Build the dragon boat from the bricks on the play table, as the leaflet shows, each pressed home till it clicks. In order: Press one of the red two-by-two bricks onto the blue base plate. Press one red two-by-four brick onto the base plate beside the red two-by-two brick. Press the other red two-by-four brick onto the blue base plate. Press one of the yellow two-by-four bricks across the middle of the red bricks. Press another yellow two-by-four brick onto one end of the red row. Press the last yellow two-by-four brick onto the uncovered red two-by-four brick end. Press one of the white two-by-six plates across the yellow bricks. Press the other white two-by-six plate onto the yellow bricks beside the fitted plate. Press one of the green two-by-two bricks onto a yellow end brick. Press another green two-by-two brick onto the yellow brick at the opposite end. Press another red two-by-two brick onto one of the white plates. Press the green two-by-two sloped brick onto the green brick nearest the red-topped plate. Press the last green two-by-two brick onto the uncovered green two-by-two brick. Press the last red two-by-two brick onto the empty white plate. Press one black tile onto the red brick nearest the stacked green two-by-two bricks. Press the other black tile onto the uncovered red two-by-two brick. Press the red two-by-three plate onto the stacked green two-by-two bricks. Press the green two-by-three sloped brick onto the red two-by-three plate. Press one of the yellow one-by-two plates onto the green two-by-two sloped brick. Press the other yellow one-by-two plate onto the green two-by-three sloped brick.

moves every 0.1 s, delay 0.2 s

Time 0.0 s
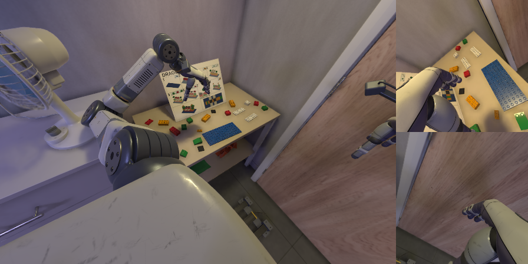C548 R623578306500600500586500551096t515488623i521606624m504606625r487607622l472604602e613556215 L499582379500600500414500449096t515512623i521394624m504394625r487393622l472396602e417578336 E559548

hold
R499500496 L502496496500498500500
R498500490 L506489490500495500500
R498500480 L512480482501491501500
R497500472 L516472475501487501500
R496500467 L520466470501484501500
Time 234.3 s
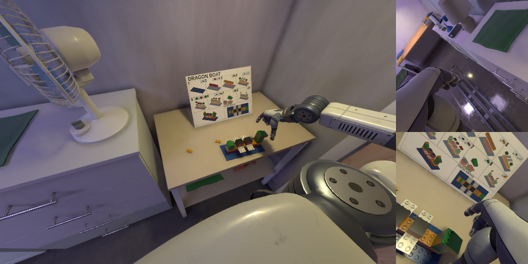C548 R580615359500600500472500596072t515488623i515605623m507544575r490540566l479539560e632547268 L414519259499600494600502504096t515512623i521394624m504394625r487393622l472396602e404481190 E471548

R455508495500487500500t500512493i500485485
R448510494500484500500t501512485i501489486
R445511494500483500500t501510485i500496492
R444512494500483500500t499504491i500497496
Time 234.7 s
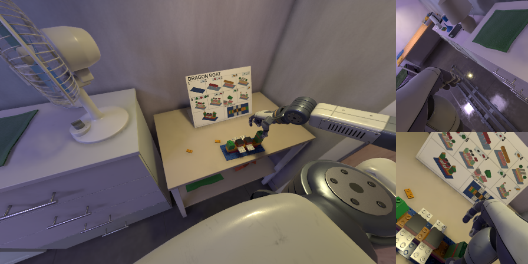C548 R568617358500600500460500592043t515506621i515583617m507544575r490540566l479539560e631549275 L414518259499600494600502504096t515512623i521394624m504394625r487393622l472396602e404481190 E471548

R444512494500483500500t499501499i500500499
R444512494500483500500t499506500i501494497m500500498r500500498l500500499
R444513494500483500500t500503499i500497499m500500499r499500500l501500500
R445513495500484500500t501507498i501494499m500500497r500500498l500500498
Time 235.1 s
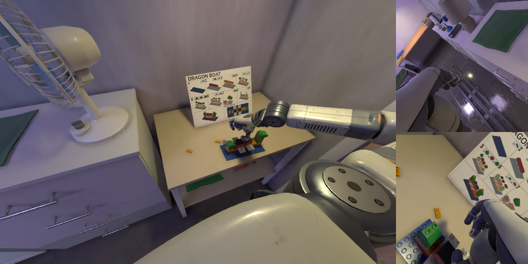C548 R546622355500600500440500580031t515515608i516577608m507544575r490540566l479539560e627550292 L414518259499600494600502504096t515512623i521394624m504394625r487393622l472396602e404481190 E471548

R445514494500484500500t501499498i500503501m500500501r500500501l500500501
R445515494500484501500e466508547
R445516494500484501500i499504501e462509544
R447518495500484500500e459508542
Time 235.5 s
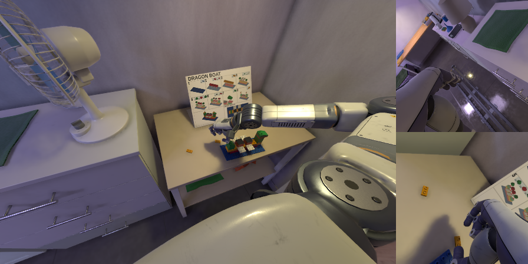C548 R523627353501600500423500564023t516520607i517572607m507544572r490540565l478539559e616554311 L414518259499600494600502504096t515512623i521394624m504394625r487393622l472396602e404481190 E471548

R448521494500484500500
R453522495500486501500
R461523496500489501500
R473522497500492500500
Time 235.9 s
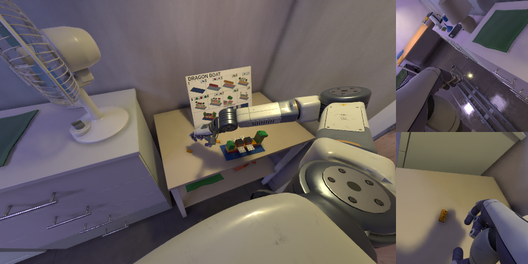C548 R501635350500600500410500544028t516518606i516576607m507544574r490540566l478539560e600558328 L414519259499600494600502504096t515512623i521394624m504394625r487393622l472396602e404481190 E471548

R484519498500495500500
R494512499
hold
hold
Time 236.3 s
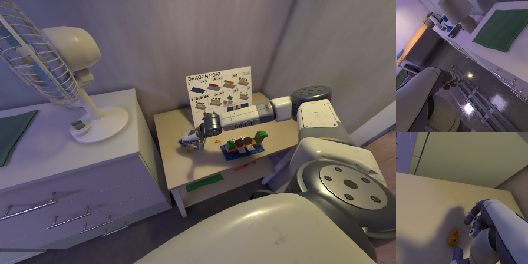C548 R489644349500600500406500533028t516518606i516576607m507544574r490540566l478539560e588563336 L414519259499600494600502504096t515512623i521394624m504394625r487393622l472396602e404481190 E471548

hold
hold
R500508500t500505500i500495500
R499515500
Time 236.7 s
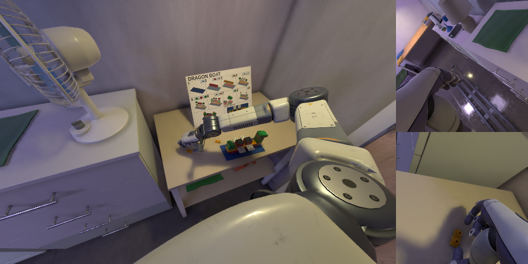C548 R489645349500600500405500533028t516518606i516576607m507544574r490540566l478539560e587563336 L414519259499600494600502504096t515512623i521394624m504394625r487393622l472396602e404481190 E471548

R499516500i500495500
R500510500i501495500
R500505500i501495500
Rt501501500i501495500
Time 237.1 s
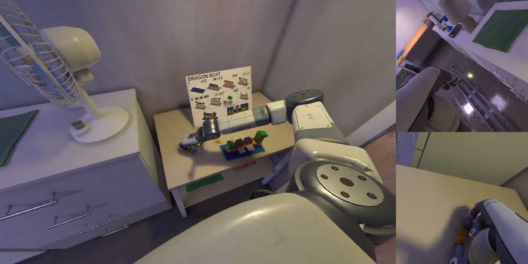C548 R488650349500600500405500533020t516522606i517571608m507544574r490540566l478539560e586566336 L414519259499600494600502504096t515512623i521394624m504394625r487393622l472396602e404481190 E471548

Rt500503500i500495500
Rt500501500i499500500
Rt500502499i500499499m500500499r500500499l501500499
Rt500504498i500496498m500500497r500500497l501500497
Ri501495498
Rt500505499i501494499m500500497r500500497l501500497
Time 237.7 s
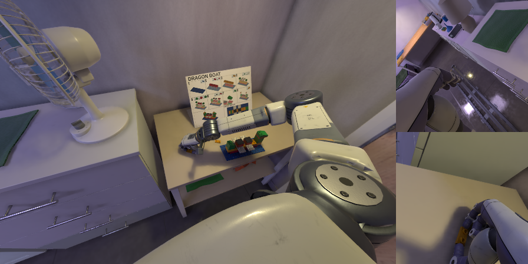C548 R488650349500600500405500533017t517524606i517567607m507544574r490540565l479539559e586566336 L414519259499600494600502504096t515512623i521394624m504394625r487393622l472396602e404481190 E471548

Rt500504499m500500497r500500497l501500497
R501496500m500500497
R503487500500501500500i501494498m500500497r500500497l500500498
R510479500500505500500m500500497r500500497l500500498
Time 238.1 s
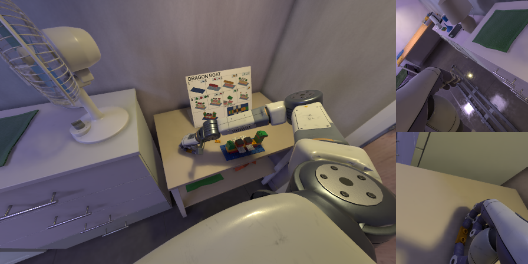C548 R488650349500600500405500533016t517525607i517567608m507544570r490540561l479539556e586566336 L414519259499600494600502504096t515512623i521394624m504394625r487393622l472396602e404481190 E471548

R520475499500511500500
R529476499500516500500m500500497r500501498l500501498
R533479499500518500500
R534482500500519500500m500500497r499501498
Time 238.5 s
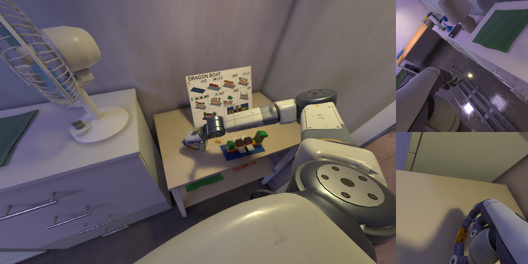C548 R494642349500600500409500542016t517525607i517567608m507544566r491540558l479540553e592564333 L414519259499600494600502504096t515512623i521394624m504394625r487393622l472396602e404481190 E471548

R534484499500519500500
R534485499500519500500m500501498r499501499l500501499
R534486499500518500500
R535487499500518499500
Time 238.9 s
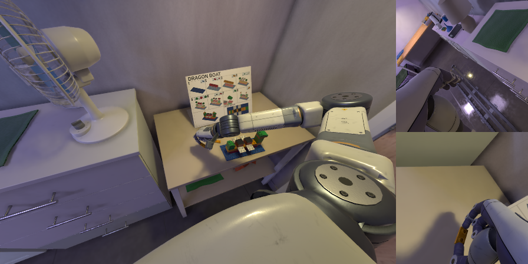C548 R508635348499600500424500565016t517525607i517567608m507544563r490541557l479541552e604560324 L414519259499600494600502504096t515512623i521394624m504394625r487393622l472396602e404481190 E471548

R535488499500519499500r500502499
R534488499500519500500
R534489499500519500500
R533490500500518499500
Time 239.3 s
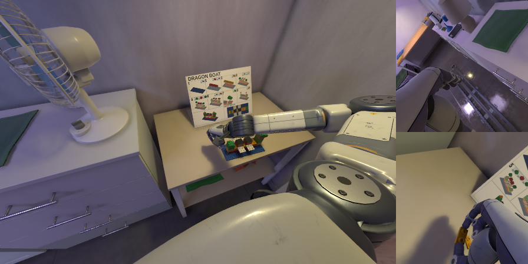C548 R522629348500600500443500582016t517525607i517567608m507545562r490543556l478541551e614556314 L414519259499600494600502504096t515512623i521394624m504394625r487393622l472396602e404481190 E471548

R531492500499517499500
R525495500499514500500
R519498499500510500500
R512500499500506500500
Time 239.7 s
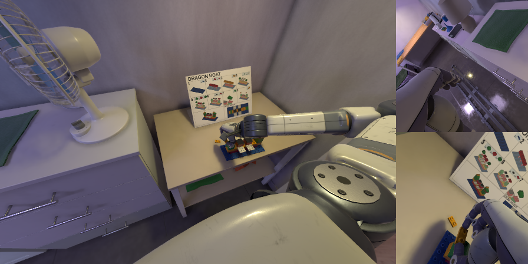C548 R535625348500600500465500594016t517525607i517567608m507545562r490543556l478541551e620552305 L414519259499600494600502504096t515512623i521394624m504394625r487393622l472396602e404481190 E471548

R506501500
hold
R500500500500500499500
hold
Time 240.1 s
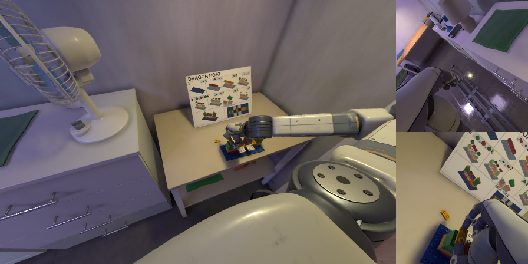C548 R539625348499600500473500596016t517525607i517567608m507545562r490543556l478541551e623551301 L414519259499600494600502504096t515512623i521394624m504394625r487393622l472396602e404481190 E471548

hold
R500505500
R500509500
R500509500
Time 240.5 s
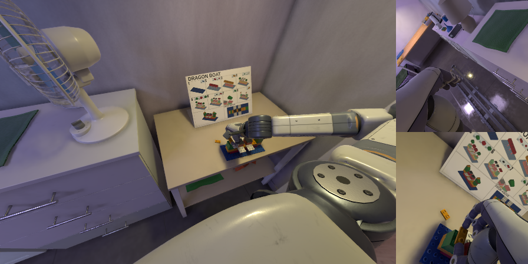C548 R539625348500600500473500596016t517525607i517567608m507545562r490543556l478541551e623551301 L414519259499600494600502504096t515512623i521394624m504394625r487393622l472396602e404481190 E471548

R500505500
hold
R501502499
R501502500
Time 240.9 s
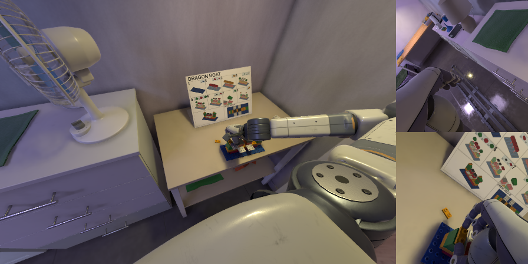C548 R539628348500600500473500596016t517525607i517567608m507545562r490543556l478541551e622551302 L414519259499600494600502504096t515512623i521394624m504394625r487393622l472396602e404481190 E471548

R502502501
R500501502
R499501502
R498501501
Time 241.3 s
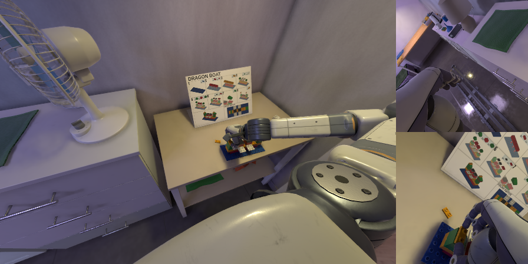C548 R540628348500600500473500596016t517525607i517567608m507545562r490543556l478541551e622551302 L414519259499600494600502504096t515512623i521394624m504394625r487393622l472396602e404481190 E471548

R499501499
R500501498
R501501498
hold
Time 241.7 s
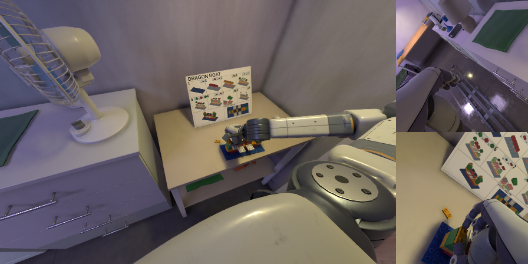C548 R539628348500600500473500596016t517525607i517567608m507545562r490543556l478541551e622551302 L414519259499600494600502504096t515512623i521394624m504394625r487393622l472396602e404481190 E471548

R501502501
R500505501
R500507501
hold
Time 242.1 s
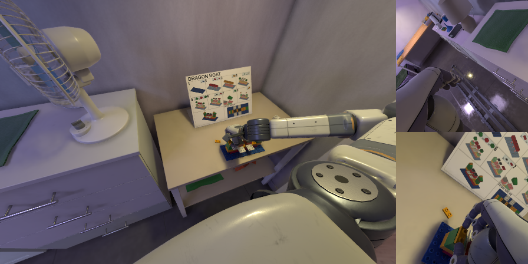C548 R539628348500600500473500596016t517525607i518567608m507545562r490543556l478541551e622551302 L414519259499600494600502504096t515512623i521394624m504394625r487393622l472396602e404481190 E471548

R501504501
R501503501
hold
R501503501500500500500
hold
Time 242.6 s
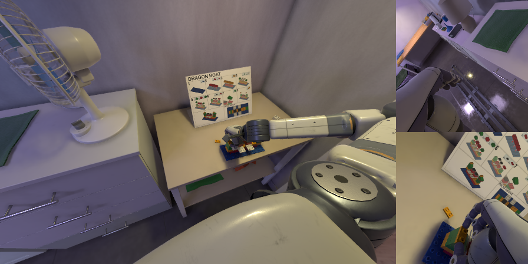C548 R539629348500600500472500596016t517525606i517567608m507545562r490543556l478541551e622552303 L414519259499600494600502504096t515512623i521394624m504394625r487393622l472396602e404481190 E471548

hold
R501502501t499502500i500496499
R501501501t499500500i500499500
R501500501t500498500i500502500
Rt500495500i500505500
Rt499491500i499509499m500499503r500499502l500499502
R500497500t499493500m500499507r500496503l500499504
R499491501500499500500t499497500i499504500m500499509r500499505l500499503
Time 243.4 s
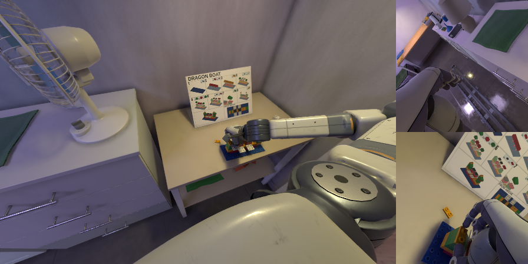C548 R539629348500600500473500596021t517522606i517571608m507545562r490543556l478541551e622551302 L414519259499600494600502504096t515512623i521394624m504394625r487393622l472396602e404481190 E471548

R499486502500496500500m500499507r500499503l501499505
R497487505500491500500m500500505r500501505l501499504
R495492508500485500500l501499504
R493495511500481501500r500501503l500500502
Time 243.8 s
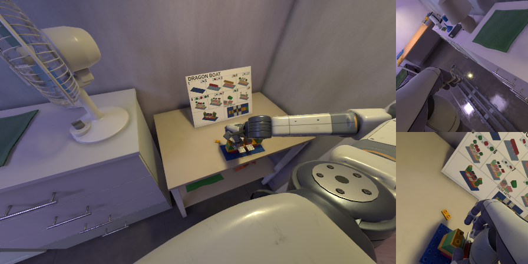C548 R539625348500600500469500595028t516517606i516576608m507543572r490541561l478540556e622551301 L414519259499600494600502504096t515512623i521394624m504394625r487393622l472396602e404481190 E471548

R493497512500480501500r500500502
R493497512501480500500l500500501
R493498511501480500500
R493500511500479500500r500499501
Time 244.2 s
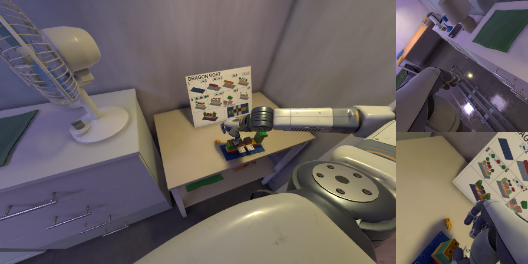C548 R536623352500600500446500584028t516517606i516576608m507544574r490541565l478539559e623550300 L414519259499600494600502504096t515512623i521394624m504394625r487393622l472396602e404481190 E471548

R493502511500479500500
R493503511500479500500
R493505511500480500500
R493507511500480500500
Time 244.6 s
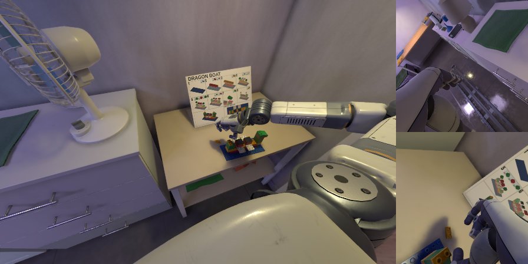C548 R534624357500600500424500565028t516517606i516576608m507544574r490540566l478539560e622551303 L414519259499600494600502504096t515512623i521394624m504394625r487393622l472396602e404481190 E471548

R493511511500479500500
R493516511500479500500
R493522511500480500500
R494531509500482500500e484509522
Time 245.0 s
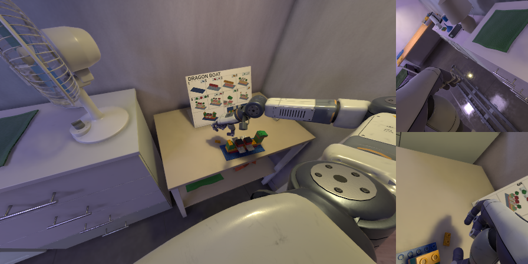C548 R531627362500600500409500541028t516517606i516576608m507544574r490540566l478539560e618553308 L414519259499600494600502504096t515512623i521394624m504394625r487393622l472396602e404481190 E471548

R495537507501485500500e483508521
R497534505501491500500e486508516
R499527502500496500500
R500515500
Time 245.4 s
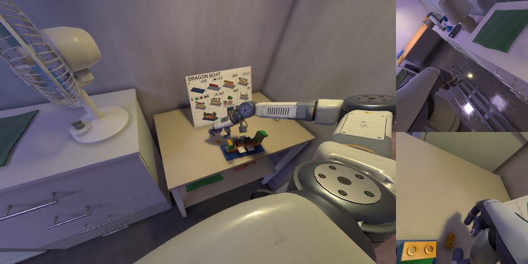C548 R528640365500600500402500519028t516517606i516576608m507544574r490540566l478539560e612557317 L414519259499600494600502504096t515512623i521394624m504394625r487393622l472396602e404481190 E471548

hold
hold
hold
hold
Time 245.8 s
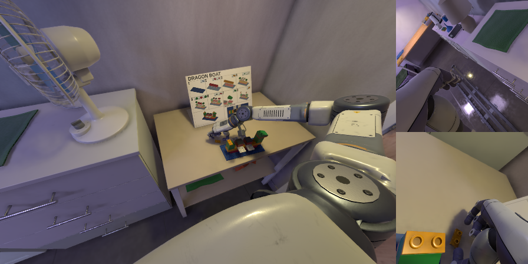C548 R528645365500600499402500517028t516517606i516576608m507544574r490540566l478539560e609559319 L414518259499600494600502504096t515512623i521394624m504394625r487393622l472396602e404481190 E471548

R499508500t501505500i501495500
R499514500
R499515499i501495500
R500510500t500502500i500495500
Ri500495500
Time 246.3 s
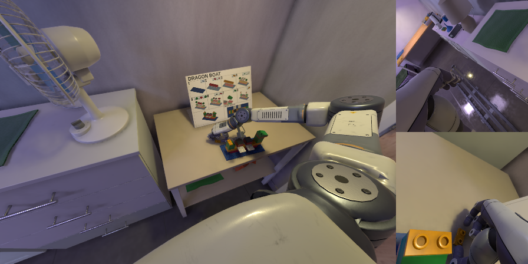C548 R528648365500600499401500517022t517521606i517572608m507544574r490540566l478539560e608560320 L414518259499600494600502504096t515512623i521394624m504394625r487393622l472396602e404481190 E471548

R500502500i500495500
Rt500496500i501495500
Rt500500499i500499500
Rt500504499i500499499r500500499l501500499
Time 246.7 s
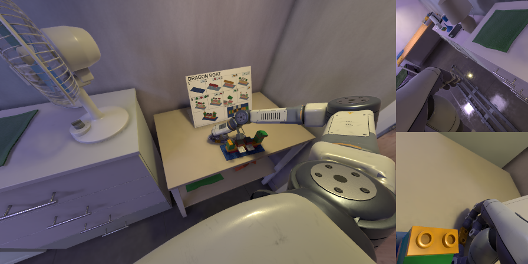C548 R528650365500600500402500517018t516522607i517567607m507544574r490540566l478539560e608561321 L414518259499600494600502504096t515512623i521394624m504394625r487393622l472396602e404481190 E471548

Rt500508499i500498499m500500497r500500497l501500497
Rt501506499i501497499
Rt501505499i501495499m500500497r500500497l501500497
Rm500500497r500500497l501500497
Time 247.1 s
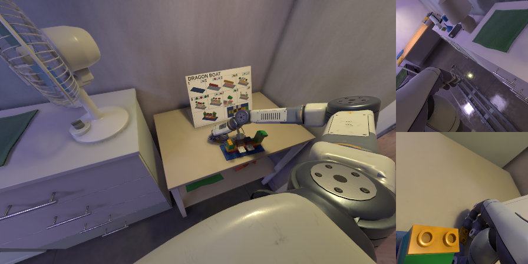C548 R528650365500600500402500517016t516524606i517567607m507544572r490540564l479539558e608561321 L414518259499600494600502504096t515512623i521394624m504394625r487393622l472396602e404481190 E471548

R500495500500501500500m500500497
R500485500m500500497r500500497l500500498
R504471500500503500500m500500497r500501497l500500498
R510459499501506500500
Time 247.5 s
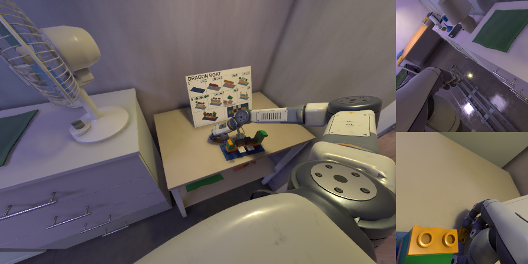C548 R528649365500600500402500518016t517525607i518567608m507544568r490540561l479539555e608561320 L414518259499600494600502504096t515512623i521394624m504394625r487393622l472396602e404481190 E471548

R518455498500512500500i501494497m500500497r500501498l500501498
R526459496500516500500
R531466496500519500500
R532474496500520500500t499504498m500501498r499501499l500501499
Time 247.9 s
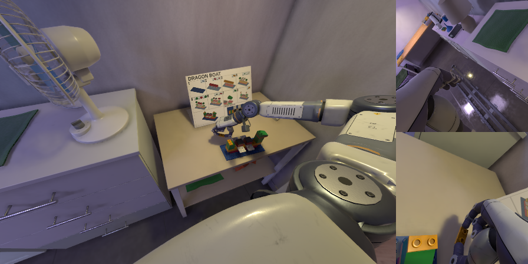C548 R533633365500600500404500529016t518525607i518567608m507544565r490541558l479540553e614556314 L414518259499600494600502504096t515512623i521394624m504394625r487393622l472396602e404481190 E471548

R531480496499521500500
R531485496499521500500
R531488496500520500500i501494498r500501499l500501499
R532490496500520500500
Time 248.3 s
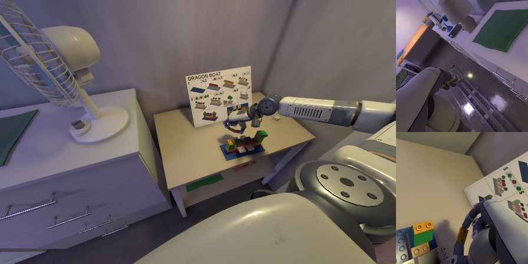C548 R546623363500600500416500555016t517525607i518567608m507545563r490542557l478541552e623550300 L414518259499600494600502504096t515512623i521394624m504394625r487393622l472396602e404481190 E471548

R532492496500520500500
R531493496500520500500
R531494496500521500500e507495473
R531496496500521500500e506497474
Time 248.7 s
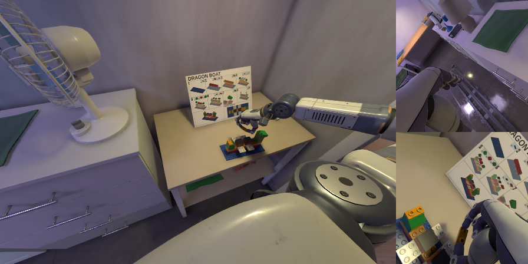C548 R559619361500600500435500576016t517525607i518567608m507545563r490542556l478542551e628546287 L414518259499600494600502504096t515512623i521394624m504394625r487393622l472396602e404481190 E471548

R531498496500520500500e504498477
R528500496500517500500
R523502497499514500500
R518503498499512499500
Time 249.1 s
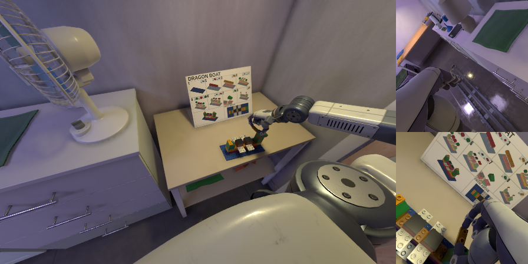C548 R571617360499600500459499591016t517525607i518567608m507545563r490542556l478542551e630544277 L414519259499600494600502504096t515512623i521394624m504394625r487393622l472396602e404481190 E471548

R511503499500507499500
hold
R501501500500501500500
hold
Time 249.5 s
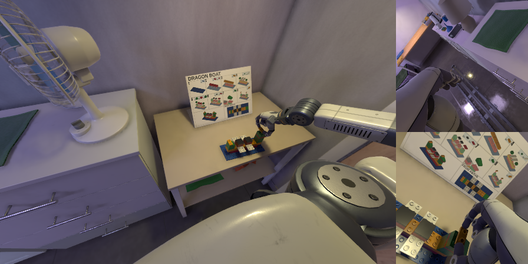C548 R578618359500600500472500596016t517525607i518567608m507545563r490542556l478542551e631544272 L414518259499600494600502504096t515512623i521394624m504394625r487393622l472396602e404481190 E471548

hold
R499504499500501500500
R499508499500502500500
R499508500500502500500
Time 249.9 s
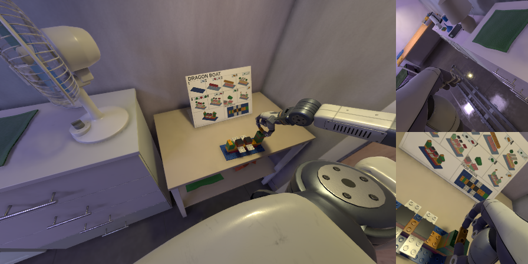C548 R578619359500600500473500596016t517525607i518567608m507545563r490542556l478542551e631544272 L414518259499600494600502504096t515512623i521394624m504394625r487393622l472396602e404481190 E471548

R500506500
hold
R501503498
R501502499
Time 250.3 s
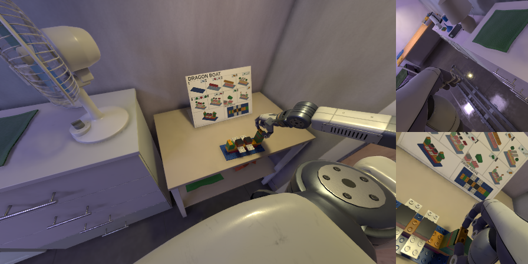C548 R577621359500600500475500597016t517525606i518567608m507545563r490542556l478542551e631544273 L414518259499600494600502504096t515512623i521394624m504394625r487393622l472396602e404481190 E471548

R502502501
R501501503
R499501502
R498501500
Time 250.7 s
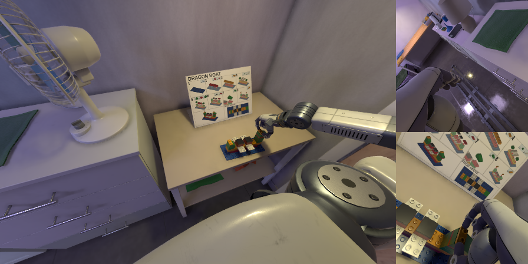C548 R578621359500600500475500597016t517525607i518567608m507545563r490542556l478542551e631544273 L414518259499600494600502504096t515512623i521394624m504394625r487393622l472396602e404481190 E471548

R498501498
R499501498
R501502498
R501502499
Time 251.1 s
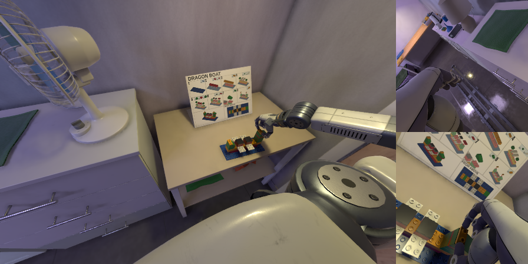C548 R577621359500600500475500597016t517525607i518567608m507545563r490542556l478542551e631544274 L414518259499600494600502504096t515512623i521394624m504394625r487393622l472396602e404481190 E471548

R501503500
R500505501
R500507501
hold
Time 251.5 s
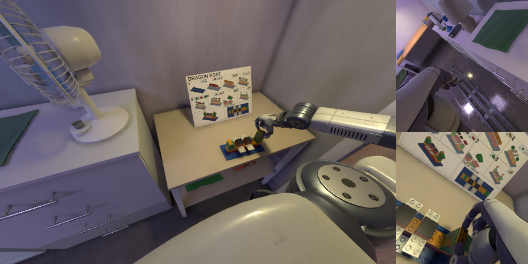C548 R577622359500600500475500597016t517525606i518567608m507545563r490542556l478542551e631544274 L414518259499600494600502504096t515512623i521394624m504394625r487393622l472396602e404481190 E471548

hold
hold
R501502501t500501500i500497499
R501501501t500500501i500499500
Rt500498500i500502500
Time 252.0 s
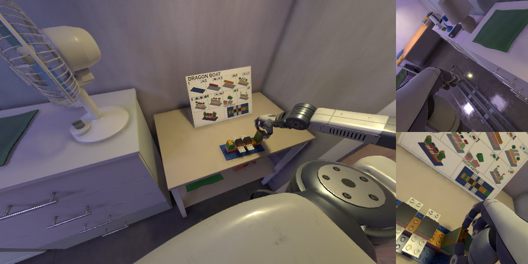C548 R577622359500600500475500597016t517525606i518568608m507545563r490542556l478542551e631544274 L414518259499600494600502504096t515512623i521394624m504394625r487393622l472396602e404481190 E471548

R500501500t500495500i500504500
R500500500t498490502i499512500m500499503r500499502l500499501
R500496500t499486511i498520514m500499506r500497503l501497503
R500489500t499485516i498515516r500498506l500499504
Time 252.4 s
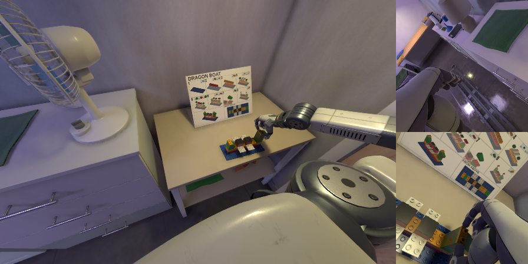C548 R577623359500600500475500597021t517522606i518571608m507545563r490542556l478542551e631544274 L414518259499600494600502504096t515512623i521394624m504394625r487393622l472396602e404481190 E471548

R502481499t499488513i499507511m500500506r500499504l500499503e501499491
R510473497i499502504m500500506r500500503l501499506e501497483
R519468495i500501501r500500502e502493474
R528465492r500500502e500490470
